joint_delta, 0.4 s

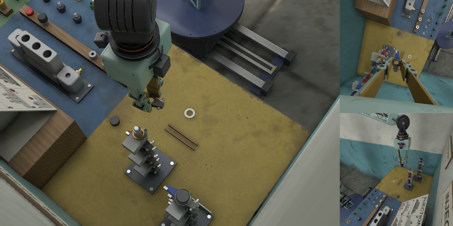R joints -32 52 60 0 69 112, 868 521 355, -1 -1 -100, -99 -17 1, 30. Torso joints 230. Camera 1136 862 1223, -28 -29 -91, -62 78 -6

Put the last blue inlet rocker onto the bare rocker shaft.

R513530410501553570492
